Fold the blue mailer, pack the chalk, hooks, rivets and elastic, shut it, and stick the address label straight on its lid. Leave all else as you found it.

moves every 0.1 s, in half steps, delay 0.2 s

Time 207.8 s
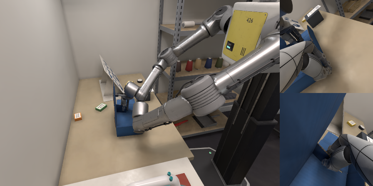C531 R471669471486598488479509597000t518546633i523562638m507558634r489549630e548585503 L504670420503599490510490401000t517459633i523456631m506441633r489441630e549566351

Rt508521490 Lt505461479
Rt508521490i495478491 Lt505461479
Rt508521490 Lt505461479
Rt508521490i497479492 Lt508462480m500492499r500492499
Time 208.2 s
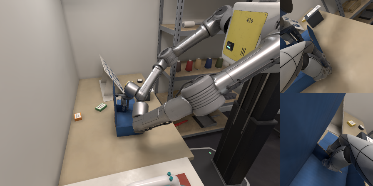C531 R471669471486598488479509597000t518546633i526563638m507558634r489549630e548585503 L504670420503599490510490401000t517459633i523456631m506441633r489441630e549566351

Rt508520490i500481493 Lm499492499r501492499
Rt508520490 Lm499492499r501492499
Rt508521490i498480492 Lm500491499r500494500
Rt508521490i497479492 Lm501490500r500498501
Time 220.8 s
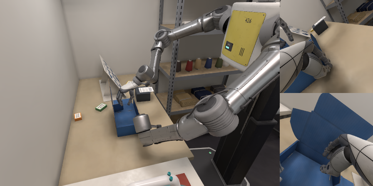C531 R477642449487599489404485475027t515529635i525572636m506572635r489572631e543561536 L504672420500599513509513401004t519449631i526446635m504412637r487434632e560579344

R501498480501462502500
R500498478501462502500
R502500478501462502500
R502500478502462504500
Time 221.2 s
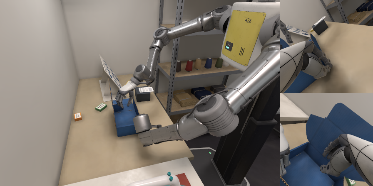C531 R477642445489599487416484448027t515529635i525572636m506572635r489572631e541558536 L504672420500599513509513401004t519449631i526446635m504412637r487434632e560579344

R502498478502464504500
R502500478501464502500 Lm502500500
R502500478501462502500 Lr502514494
R502500478501462502500
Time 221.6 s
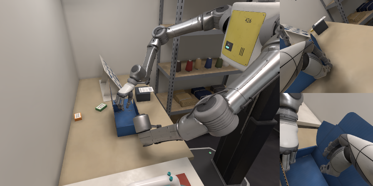C531 R477642440490598486435483426027t515529635i525572636m506572635r489572631e538554532 L504672420500599513509513401004t519449631i526446635m504412637r487434632e560579344

R501500476501462502500
R501502476501462502500
R501502476502462504500
R503504475503462503500
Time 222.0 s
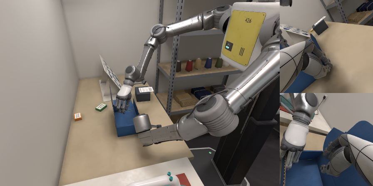C531 R477643434493598484460483410027t515529635i525572636m506572635r489572631e535551525 L504672420499599513509513401004t519449631i526446635m504412637r488434632e560579344

R504516468503466501500
R506534456501474502500e500546420
R508536462501484502500e508550434
R505516481501492502500e506528463
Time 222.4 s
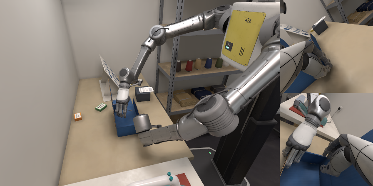C531 R477646428496599484487483402027t515529635i525572636m506572635r489572631e532551513 L504672420499599513509513401004t519449631i526446635m504412637r488434632e560579344

Lr500514493
hold
R503498503
hold
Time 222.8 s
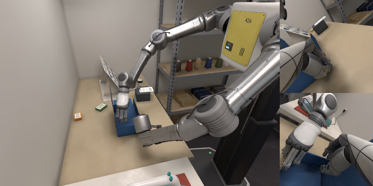C531 R478650424496599484492484402027t515529635i525572636m506572635r489572631e533557505 L504672420499599513509513401004t519449631i526446635m504412637r488434631e560579344

hold
R505498502
L504496500
hold
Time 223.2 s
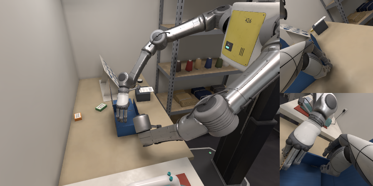C531 R478650424496599484492484402027t515529635i525572636m506572635r489572631e533557505 L504672420500599513509513401004t519449631i526446635m504412637r488434631e560579344

L503496501
hold
R503500501500498500500
R505506496503486503500
R509514490506474504500
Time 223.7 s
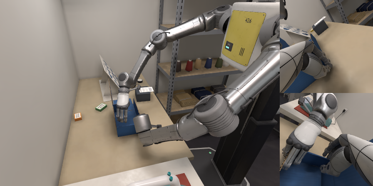C531 R478650424496599484492484402027t515529635i525572636m506572635r489572631e533557506 L504672420500599513509513401004t519449631i526446635m504412637r488434631e560579344

R508514493505480502500
R506514498
R504512500
R503510503
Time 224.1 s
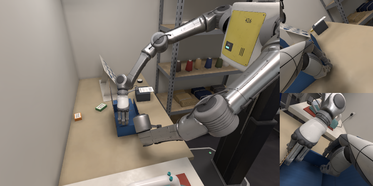C531 R479654422496599486506487401027t515529635i525572636m506572635r489572631e533559499 L504672420500599513509513401004t519449631i526446635m504412637r488434631e560579344

R503510503
R505514502i500499500 Lm502500500
R505518502m500501501
R503522503m500502502
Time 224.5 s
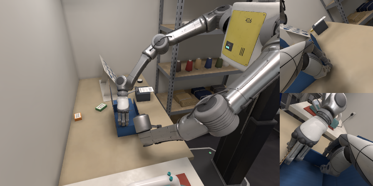C531 R479655422496599486506486401027t515529635i525573636m506571634r489572631e534561497 L504672419500599513509513401004t519449631i526446635m504412637r487434631e560579344

Ri500499500m500503503
Rm500504504
Rm500505504
Rm500506504
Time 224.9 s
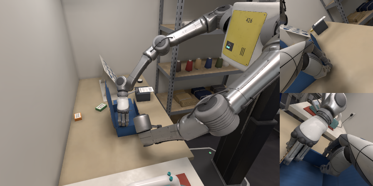C531 R479656422496599485506485401025t515529635i525572635m507569633r489572631e535563496 L504672419499599513509513401004t519449631i526446635m504412637r487434631e560579344

Rm500507504
Rm500508505
Rm500509505 Li493521489m504497497r500498499
Lm506493496r500492499
Rm500510505 Lm507493496r500492498
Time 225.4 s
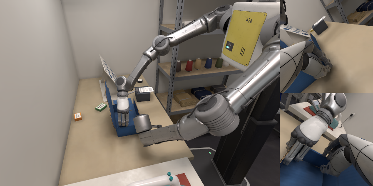C531 R479656422496599484506485401025t515529635i525572635m507569633r489572631e535563496 L504672420499599513509513401004t519449631i526446635m504412637r487434631e560580344

R506520504i499498500m500510505 Lm507493497r500492498
L502494504m507493499r500494500
Ri499497500m500511505 Lm507494501r500498502
Rm500511505 Lm507496503r500502502
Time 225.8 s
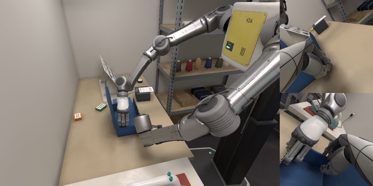C531 R479656422496599484506485401026t515529635i525574636m507570634r489572631e535563496 L504672419499599513510513401004t519447630i527444636m506410633r487425629e561579344

Ri499496499m500512505 Lm507499503
Lm506500503
Ri499495499 Lm506502501
Rm500513505 Lm506504499
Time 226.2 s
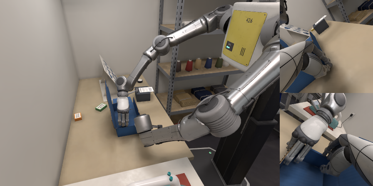C531 R479656422496599484506485401027t515529635i525574636m506570635r489572631e535563496 L504672419498599513511513401005t519447630i527444636m507408636r487424631e561579343

Lm505505497
Ri499494499m500514506 Lm505504497
Lm505503497
R504522505i499493498m500515505 Lm505502497
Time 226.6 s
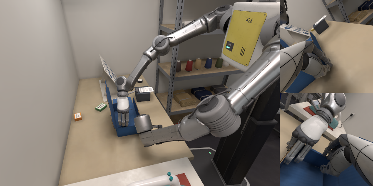C531 R479656422496599484506485401027t515529635i525574636m506570635r489572631e535563496 L504672419498599513511513401004t519447630i527444636m507410636r487424631e561579343

R504524505
R505526507i499492498m500516505 Lm506500501
R505528507 Lm506498503
R505530507
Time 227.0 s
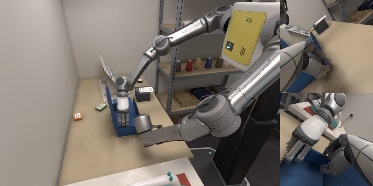C531 R479656422496599484506484401027t515529635i525574636m506570635r489572631e535564496 L504672419498599513511513401003t519447630i527444636m506412633r487424631e561579343

R505532507i499491499m500517506 Lm506498503
Ri499490498 Lm506498502
R506532504i499489498 Lm505499500
Rm500517506 Lm505500497
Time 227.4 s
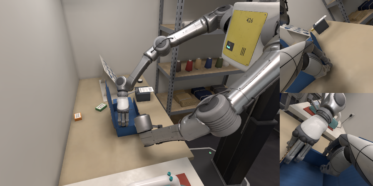C531 R478656422496599483506484402027t515529635i525575636m507571635r489572631e536565495 L504672419498599513511513401004t519447630i527444636m507409637r487424631e561579344

Ri498488498 Lm505499497
Rm500518506 Lm505499497
Ri498487497m500519505 Lm505499497
Lm505498499
